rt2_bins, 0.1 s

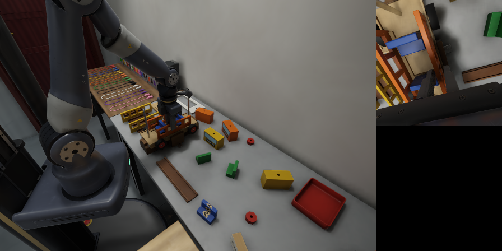R 356 203 109, 0 0 -100, 46 -89 0, 22. Base. Camera 337 -426 594, 12 78 -62, 99 -16 -2

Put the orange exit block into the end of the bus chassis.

0 128 128 132 128 128 128 204 128 128 128
